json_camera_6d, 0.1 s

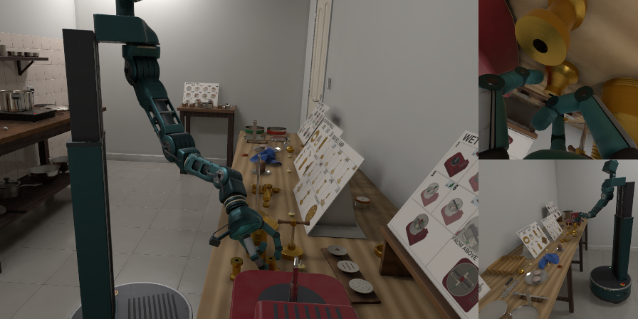R 71 267 932, 50 87 5, 16 -15 98, 39, tips 0 -32 146, -19 -11 99, -27 15 153. Base. Camera 535, 4 -96 -26
{"arm": {"position": [0.071, 0.267, 0.932], "rotation": [-0.853, 0.475, 0.216, 0.164, -0.149, 0.975], "gripper": 0.039, "thumb": [0.000, -0.032, 0.146], "index": [-0.019, -0.011, 0.099], "middle": [-0.027, 0.015, 0.153]}, "base": [0.000, 0.000, 0.000]}

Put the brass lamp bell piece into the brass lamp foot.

{"arm": {"position": [0.071, 0.265, 0.937], "rotation": [-0.853, 0.476, 0.215, 0.163, -0.149, 0.975], "gripper": 0.040, "thumb": [0.000, -0.032, 0.147], "index": [-0.019, -0.010, 0.099], "middle": [-0.027, 0.015, 0.153]}, "base": [0.000, 0.000, 0.000]}
